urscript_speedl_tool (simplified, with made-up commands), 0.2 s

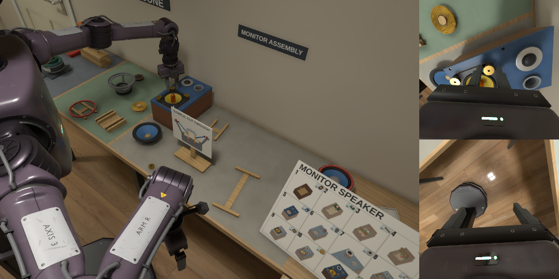R -85 787 362, 0 100 0, 45 0 -89, 110. L -158 833 1158, 0 100 0, 90 0 44, 32. Base. Camera 979, 1 71 70, 100 -2 0

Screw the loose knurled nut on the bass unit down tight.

right: speedl(in_tool([0.000, 0.000, 0.000, 0.00, 0.00, 0.00]), a=5)
right: rq_move(0)
left: speedl(in_tool([0.000, 0.000, 0.000, 0.00, -0.01, -2.19]), a=5)
left: rq_move(226)
set_base([0.000, 0.000, 0.00])
